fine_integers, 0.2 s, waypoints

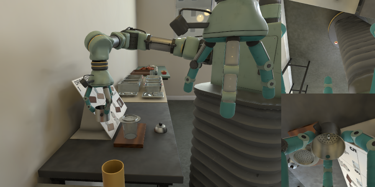R 512 -276 167, 1 0 -100, 20 -98 0, 52, tips 0 -34 146, 30 17 146, -30 17 146. L 385 157 306, 0 0 -100, 18 -98 0, 142, tips 0 82 147, 71 -41 147, -71 -41 147. Base. Camera 648 361 386, -41 -88 -25, -90 43 -2
51183,-27635,16668,31229,3143,222,5208,0,-3367,14629,2968,1696,14644,-2996,1665,14627,38504,15700,30551,31280,2875,-18,14210,0,8201,14657,7109,-4104,14653,-7109,-4104,14653,0,0,0

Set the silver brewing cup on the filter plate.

42741,-27864,17037,31389,618,11,3726,0,-2303,14318,1562,889,14140,-1598,927,14179,38516,15690,30552,31277,2874,6,14210,0,8202,14656,7109,-4104,14653,-7109,-4104,14653,10,4,0
